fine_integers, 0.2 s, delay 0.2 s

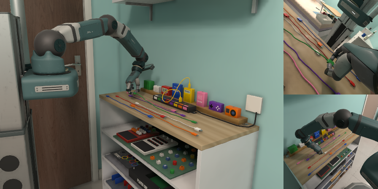R 482 309 37, 7 -13 -99, -89 -46 0, 4, tips 18 33 106, 18 60 108, 7 44 63. Base. Camera 89 -1000 376, 31 92 -24, 95 -32 1
48224,30881,3712,26215,-15858,1953,425,1771,3295,10599,1809,5997,10771,671,4443,6326,0,0,0

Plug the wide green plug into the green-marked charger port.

48789,29042,10968,25103,-17890,3485,0,1770,3943,10273,1912,5364,10440,671,4393,6385,-5,0,4
